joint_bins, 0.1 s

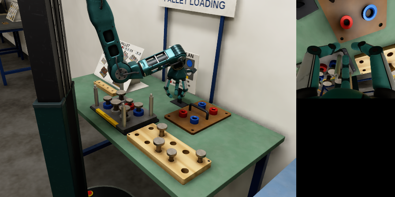R joints -14 7 102 34 -88 125, 420 150 962, -1 0 -100, -25 -97 0, 32, tips 0 -24 152, 21 12 152, -21 12 152. Torso joints 841. Base. Camera 224 -992 1511, 5 89 -45, 100 -4 1

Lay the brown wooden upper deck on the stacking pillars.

127 133 118 122 139 139 55 128 128 128 128 128 128 128 128 128 128 128 128 128
